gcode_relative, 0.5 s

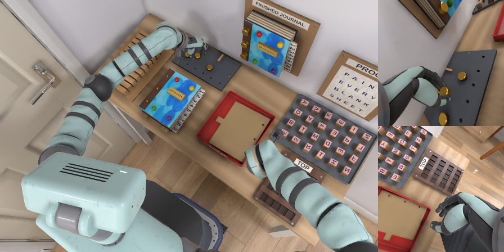R 394 -160 162, 29 64 -71, -28 -65 -71, 20, tips 13 23 104, 20 56 105, 5 56 105. L 683 220 60, 0 0 -100, -88 48 0, 17, tips 13 -24 104, 20 -54 105, 5 -54 105. Base. Camera 163 -223 1029, 24 29 -92, 54 -83 -12

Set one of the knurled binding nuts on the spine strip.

T1 G91 G1 X0.0 Y0.1 Z0.0 A0.0 B0.0 C0.0 S20.3
T2 G91 G1 X-43.3 Y13.5 Z24.4 A0.1 B0.0 C12.1 S1.8
T2 M100 (thumb) -0.1 -1.0 0.1
T2 M100 (middle) 0.0 1.3 -0.3
